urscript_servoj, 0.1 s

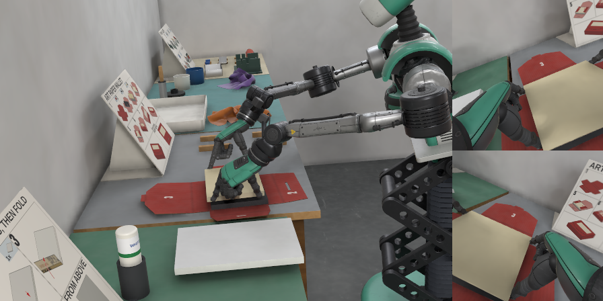R joints 85 1 -76 71 48 -58 62, 598 195 39, -7 33 -94, 96 27 3, 72, tips 16 -12 123, 16 106 124, 6 44 75, -10 40 66, -21 39 59. L joints 76 92 -73 107 78 -39 44, 539 410 38, 10 -32 -94, -96 -29 -1, 71, tips 11 11 122, 15 -106 124, 6 -44 75, -10 -40 66, -21 -39 60. Torso joints 165. Base. Camera 236 1759 618, 22 -92 -31, -98 -20 -8
servoj([1.4885, 0.0246, -1.3316, 1.2334, 0.8323, -1.0156, 1.0744]) # right
rq_move(63) # right
set_thumb([0.016, -0.012, 0.123]) # right
set_index([0.016, 0.106, 0.124]) # right
set_middle([0.006, 0.044, 0.075]) # right
set_ring([-0.010, 0.040, 0.066]) # right
set_little([-0.021, 0.039, 0.059]) # right
servoj([1.3191, 1.6035, -1.2654, 1.8738, 1.3684, -0.6868, 0.7707]) # left
rq_move(67) # left
set_thumb([0.011, 0.011, 0.122]) # left
set_index([0.015, -0.106, 0.124]) # left
set_middle([0.006, -0.044, 0.075]) # left
set_ring([-0.010, -0.040, 0.066]) # left
set_little([-0.021, -0.039, 0.060]) # left
set_torso([0.165])
set_base([0.000, 0.000, 0.0000])

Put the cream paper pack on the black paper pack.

servoj([1.4747, 0.0198, -1.3333, 1.2250, 0.8408, -0.9891, 1.0530]) # right
rq_move(66) # right
set_thumb([0.025, -0.012, 0.123]) # right
set_index([0.021, 0.106, 0.124]) # right
set_little([-0.022, 0.038, 0.060]) # right
servoj([1.3071, 1.6014, -1.2738, 1.8963, 1.3290, -0.6656, 0.8169]) # left
rq_move(78) # left
set_thumb([0.019, 0.008, 0.123]) # left
set_index([0.022, -0.108, 0.123]) # left
set_base([0.000, 0.000, 0.0003])
